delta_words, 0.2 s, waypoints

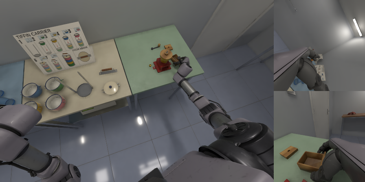R 347 756 565, -31 76 58, 88 -1 48, 59, tips 15 10 125, 24 84 126, 5 83 125, -11 40 66, -27 38 59. L -549 301 101, -70 -9 71, 72 -9 69, 96, tips 15 12 123, 26 -105 124, 5 -106 125, -16 -106 122, -40 -102 103. Base. Camera 784, 0 93 36, 100 0 0

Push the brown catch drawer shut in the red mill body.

R right 1 tipaway 0 close 2t501503500i500496499m500497500r500500500l500500501 L right 0 B500500500
